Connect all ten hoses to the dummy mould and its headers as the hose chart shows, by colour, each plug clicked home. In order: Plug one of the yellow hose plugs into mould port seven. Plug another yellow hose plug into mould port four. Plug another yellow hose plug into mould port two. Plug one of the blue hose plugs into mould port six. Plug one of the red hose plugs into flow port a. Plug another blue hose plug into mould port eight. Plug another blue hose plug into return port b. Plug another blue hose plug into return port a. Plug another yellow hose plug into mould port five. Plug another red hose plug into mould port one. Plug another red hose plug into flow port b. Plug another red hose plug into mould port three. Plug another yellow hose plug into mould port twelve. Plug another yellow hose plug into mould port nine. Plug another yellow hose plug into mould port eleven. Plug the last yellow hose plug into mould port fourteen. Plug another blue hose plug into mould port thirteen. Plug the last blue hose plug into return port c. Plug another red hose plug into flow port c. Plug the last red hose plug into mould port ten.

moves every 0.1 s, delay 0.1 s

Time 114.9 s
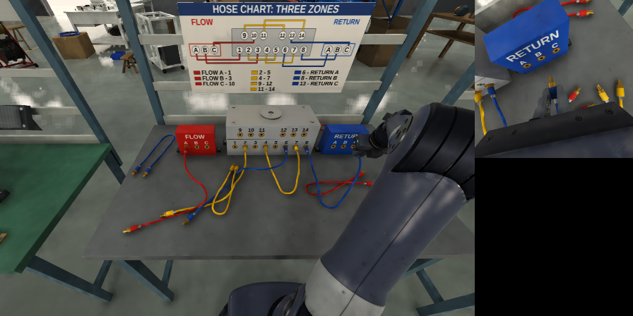C544 R618626389504587549600500491014e569542299 E500544

R500522521501494500500
R500517514
R500509507
hold
R499499499500499500500
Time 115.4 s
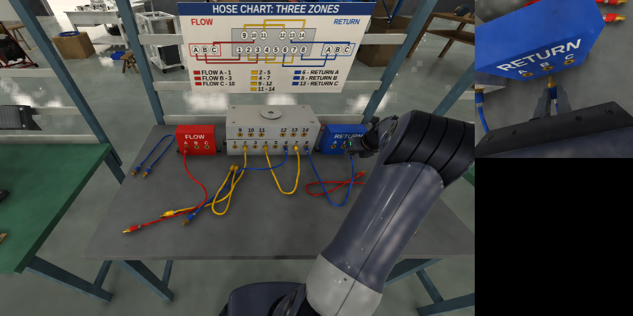C544 R618635398500586550600500500014e573548306 E500544

hold
hold
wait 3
R499498498
hold
hold
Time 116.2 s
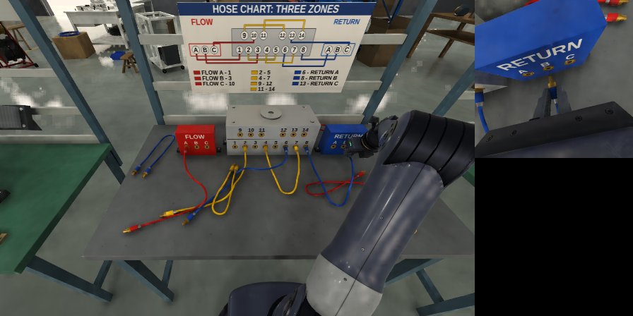C544 R618635397500587550600500500014e572548306 E500544

hold
R501499504499500500500
R501499509
R500499511499500499500
R500499509
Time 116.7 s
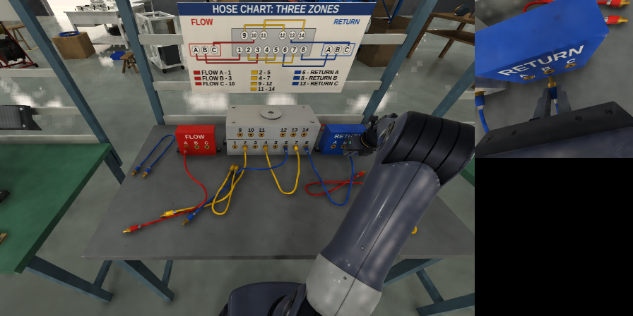C544 R618635401500587549600500500014e573549308 E500544

R500499508
R500499507
R500499505
hold
R500499502
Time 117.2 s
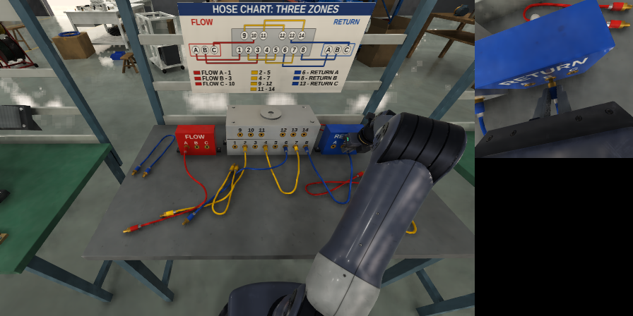C544 R618635403500588548600500500014e573551310 E500544

hold
R500499502
R500499506
R500499510
R500499511
R500499512
R500499512
R500499509
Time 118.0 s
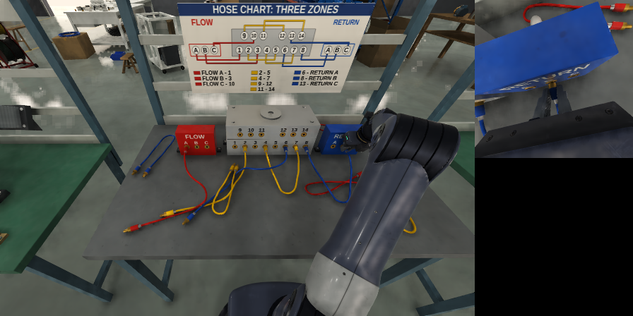C544 R618635406500588547600500501015e574553313 E500544

R500499502
R500499497
R500498496
R500498495
R500498495
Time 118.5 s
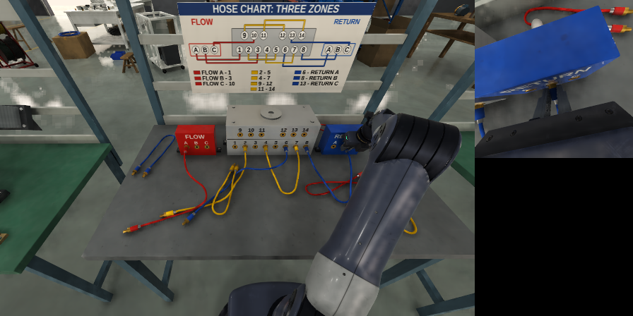C544 R618635405500587549600500500014e573552311 E500544

hold
hold
R500499497499500500511
R499497499
R498487497
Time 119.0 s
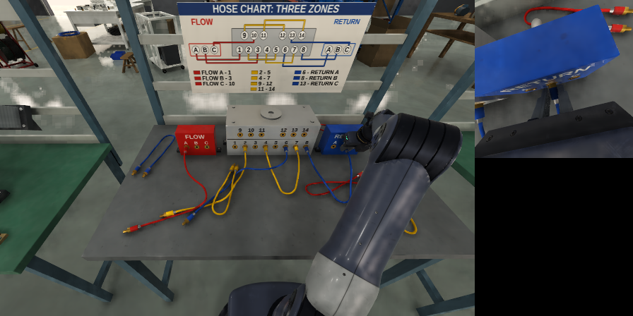C544 R618634405500587549600500500026e573552311 E500544

R493478491500498500500
R477474481499494500500
R460477473498489500500
R447487469497485500500
R443497469496484499500
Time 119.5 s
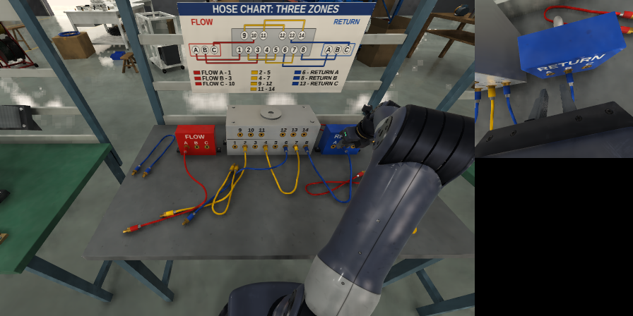C544 R603624396494588546599499515025e564542301 E500544

R441500470496484499500
R441500470496483499500
R442501469496483499500
R442501469496483499500
R442500469496483499500
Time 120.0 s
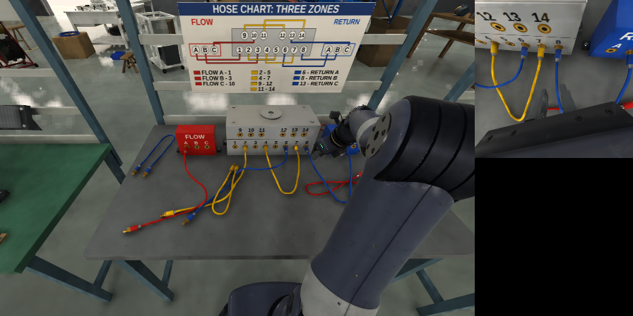C544 R568624378483592535589499546025e551533288 E500544

R443500470496483499500
R443501470496483499500
R443501469496483498500
R444500469497484498500
R444500470497484498500
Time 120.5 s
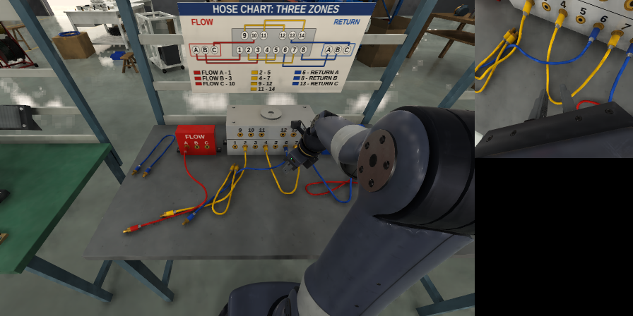C544 R541624364478594525572499569025e542529275 E500544

R444501471497483498500
R444502470497483498500
R444504470497484497500
R445506471497484497500
R446509472498484498500
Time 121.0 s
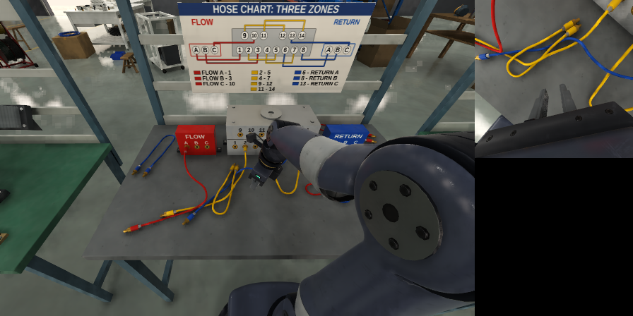C544 R510626348478597513549499587025e538528268 E500544

R449511473498484498500
R457512477498486498500
R463511481499489498500
R471508485499492499500
R480506489499494500500
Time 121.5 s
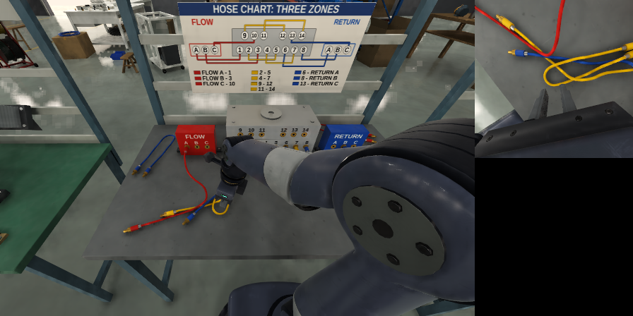C544 R487632336480598506526500596025e534528270 E500544

R490503495500497500500
hold
hold
hold
hold
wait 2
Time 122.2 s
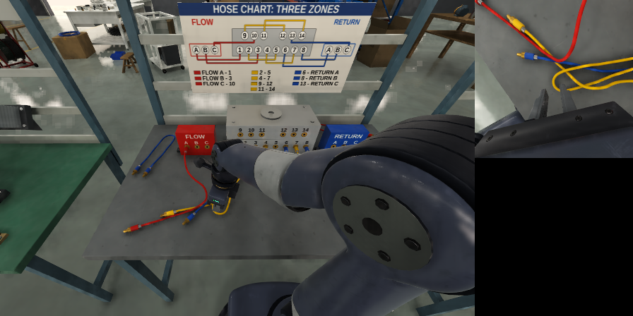C544 R485633335480598505525500597025e533529271 E500544

R501500500
hold
R502500500
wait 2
R496508500500503500496
R493518501500506501500
R493525501500506501500
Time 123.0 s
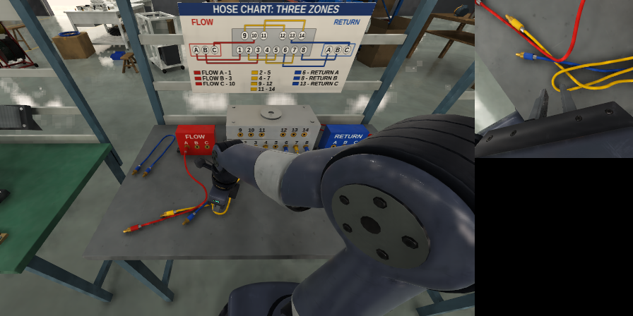C544 R484635335480598506528500596021e531529273 E500544

R496526501500505500500
R498521500500503500500
R500513499
R501506499
hold
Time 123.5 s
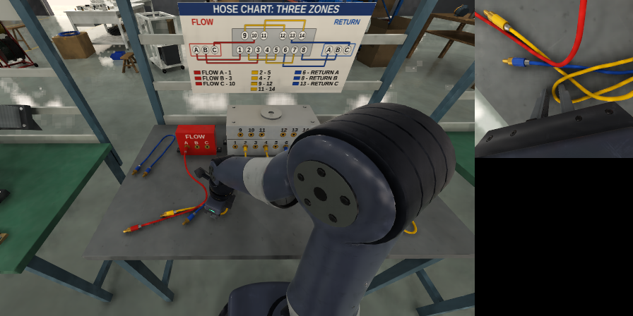C544 R482646336480598507534500594021e527531279 E500544

hold
R500500500500500500478
hold
hold
hold
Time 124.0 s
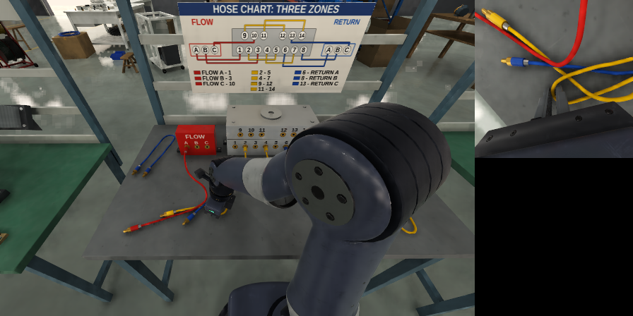C544 R482646336481598507534500594006e527531279 E500544

hold
hold
hold
hold
hold
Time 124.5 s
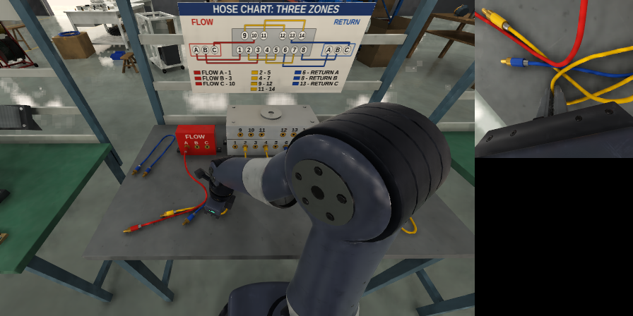C544 R482646336481598507534500594006e527531279 E500544

R501489500500501500500
R501475500499503500500
R501459501499508499500
R502449502499514498500
R502443503499518498500
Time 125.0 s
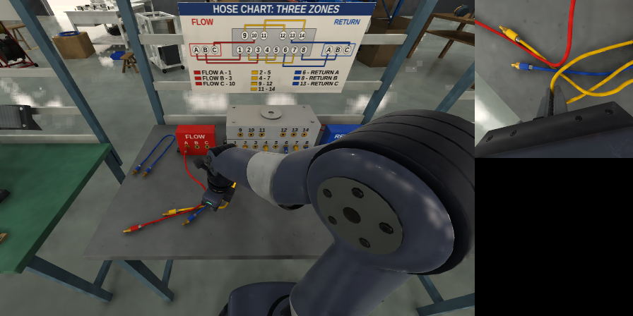C544 R483630336483598508544500590006e533529270 E500544

R502441503499521498500
R502441503499525498500
R502442503499528498500
R502444503499530499500
R502447503499532500500
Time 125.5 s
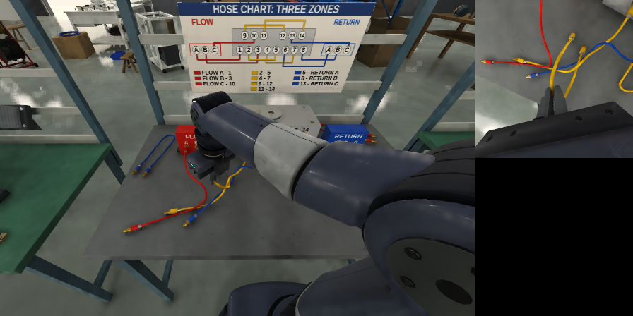C544 R483598338490599513581500559006e538528262 E500544

R501452502500532500500
R501456501500530499500
R502460501500526500500
R502467501500521500500
R501475501500516500500
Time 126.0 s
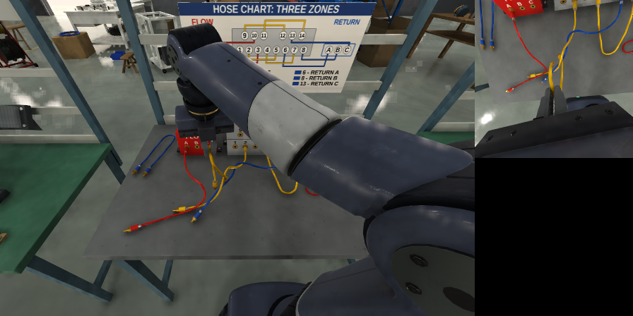C544 R484576339498599515599501511006e537528263 E500544

R501482501500512500500
R501490500500507500500
hold
hold
hold
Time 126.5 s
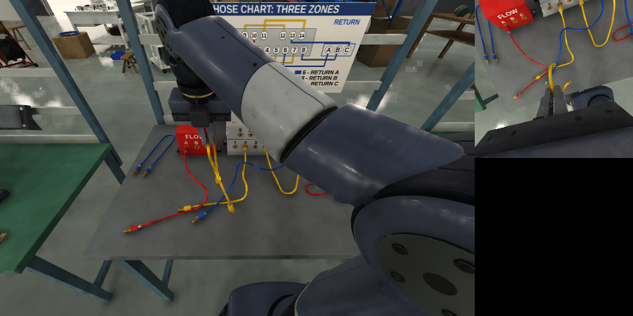C544 R484571339500599515600500500006e536528264 E500544

hold
hold
hold
hold
hold
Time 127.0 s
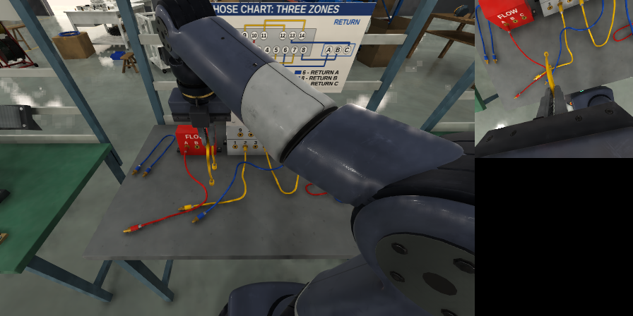C544 R484571339500599515600500500006e536528264 E500544

hold
hold
hold
hold
hold
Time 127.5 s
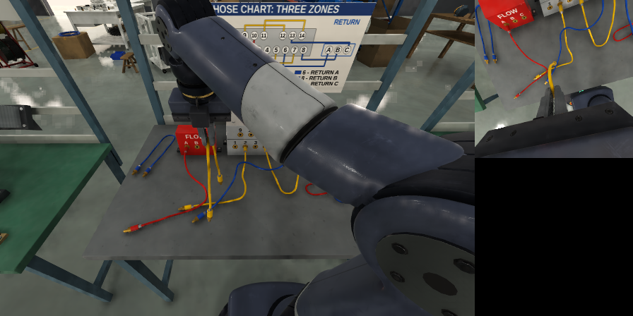C544 R484571339500599515600500500006e536528264 E500544

hold
hold
hold
hold
hold
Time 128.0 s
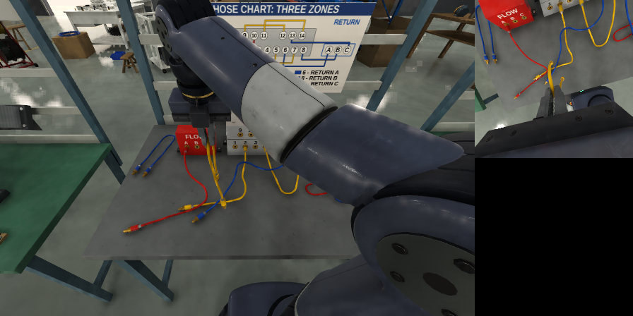C544 R484571339500599515600500500006e536528264 E500544

hold
hold
hold
hold
hold
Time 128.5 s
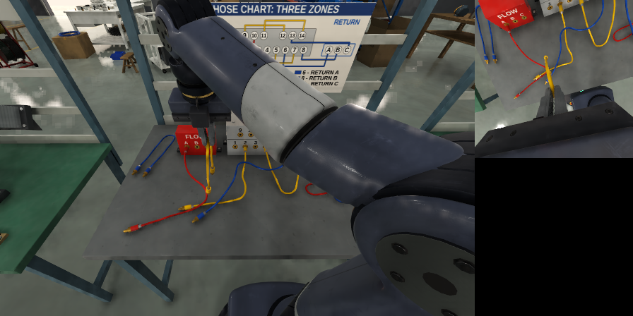C544 R484571339500599515600500500006e536528264 E500544

hold
hold
hold
hold
hold
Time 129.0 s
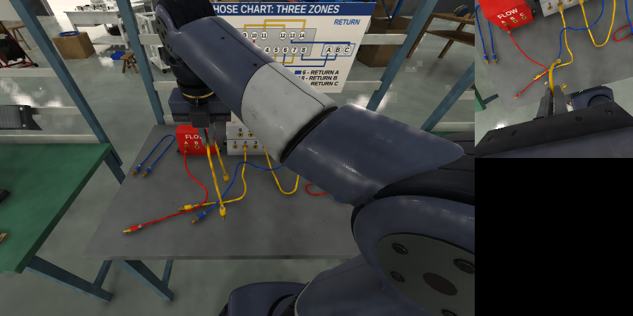C544 R484571339500599515600500500006e536528264 E500544

hold
hold
hold
hold
hold
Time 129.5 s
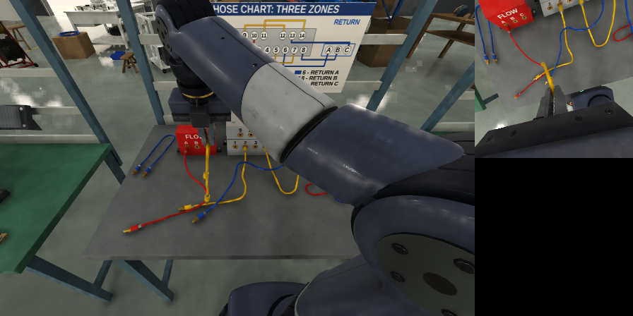C544 R484571339500599515600500500006e536528264 E500544

hold
hold
hold
hold
hold
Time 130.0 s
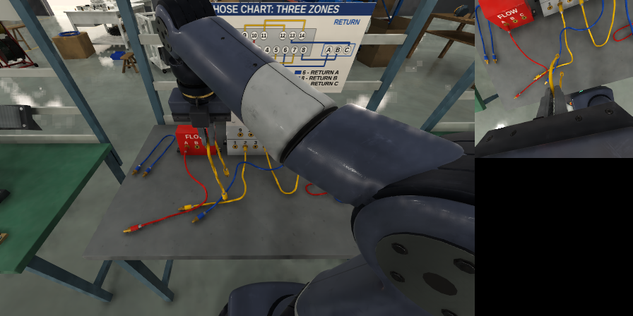C544 R484571339500599515600500500006e536528264 E500544

hold
hold
hold
hold
hold
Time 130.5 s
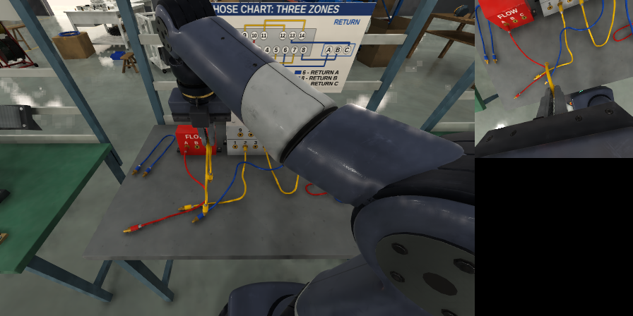C544 R484571339500599515600500500006e536528264 E500544

hold
hold
R514500498
R528500495
R542499492
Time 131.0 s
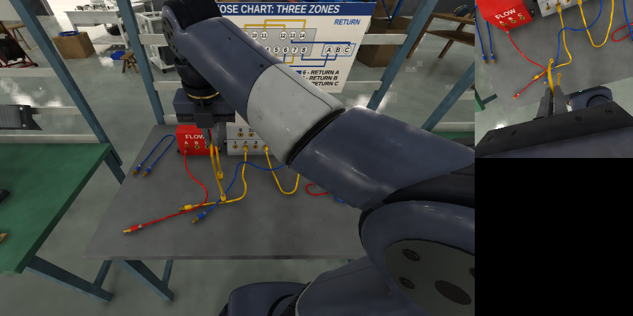C544 R489571338499599515600501500006e539528261 E500544

R550499491
R554500491
R555500491
R555502491
R555504491
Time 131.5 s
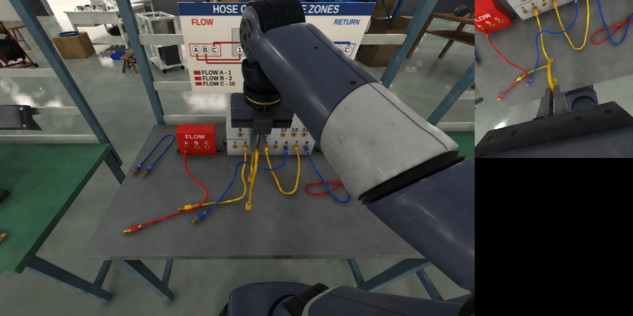C544 R521572333499599516600501500006e544529245 E500544

R555507491499500499500
R554509492
R553512492
R552514492
R551518492
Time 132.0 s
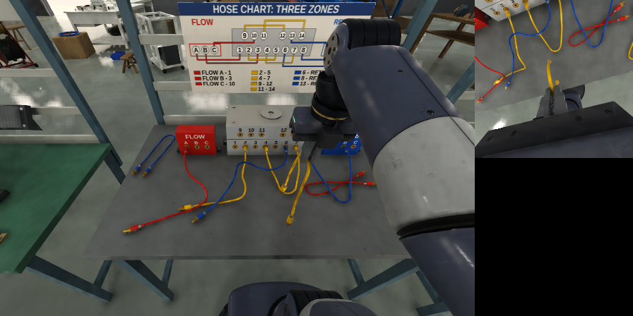C544 R546577329499599515600501500006e536531236 E500544

R545522491
R519530493
R490537495
R468536497
R458532499
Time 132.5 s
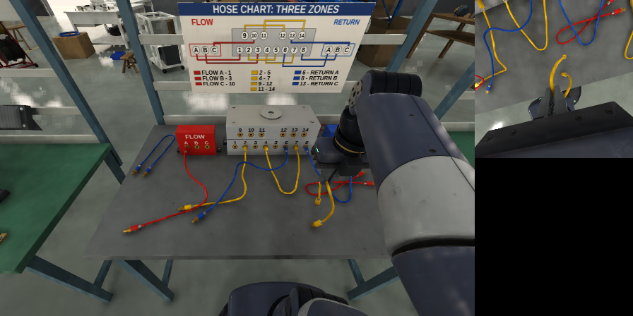C544 R551594325501599515600499500006e534532233 E500544

R456530500
R456532500
R457535500
R459537501
R462540501
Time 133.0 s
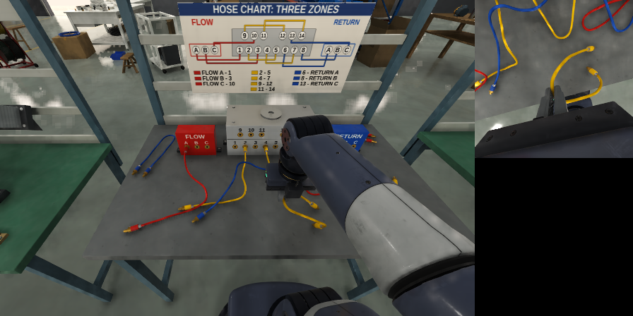C544 R527612325501599515600499500006e545531237 E500544

R465542501
R468544501501500501500
R470544501502500501500
R476541500502500501500
R482538500502500501500
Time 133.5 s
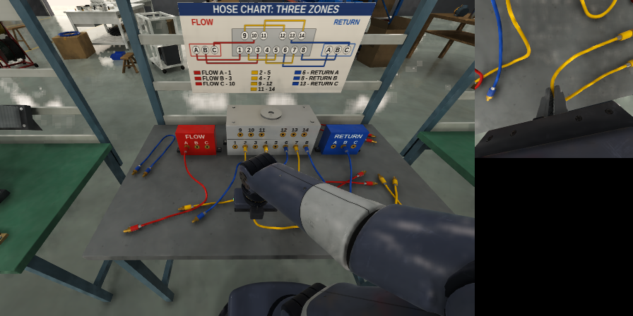C544 R511635325500599517600500500006e542528254 E500544

R489530501503500501500
R494522501
R497511500
R499504500501499500500
hold
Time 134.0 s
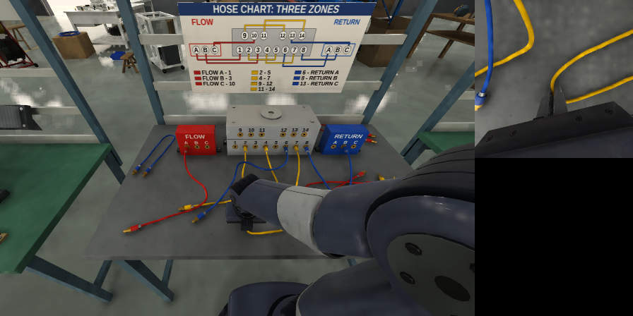C544 R507645326500598520600500500006e538528262 E500544

hold
R501499500500501500512
hold
hold
hold
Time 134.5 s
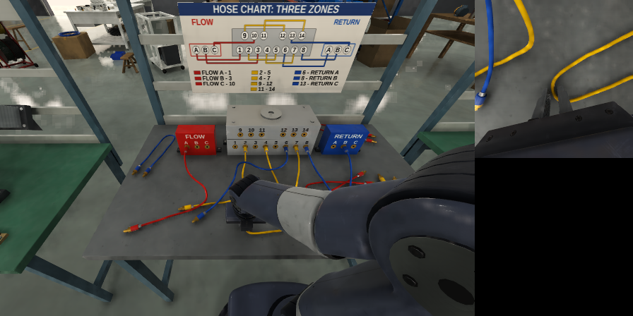C544 R507645326500598520600500500018e538528262 E500544

R500498500
R500487501500498500500
R498473501500495500514
R492463503502485501500
R486461505503475501500
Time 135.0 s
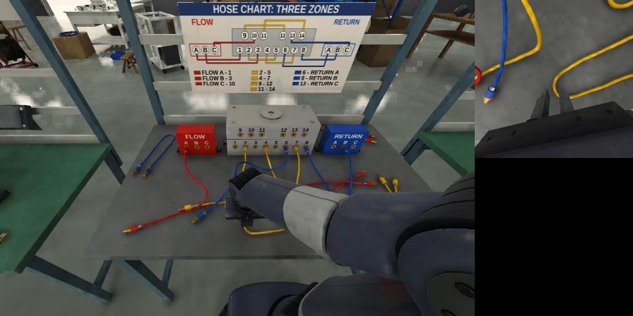C544 R505635326497598521599500511029e542528255 E500544

R482470505504469501500
R480481506504465502500
R480489506504464503500
R480493505504465503500
R480497504503464504500
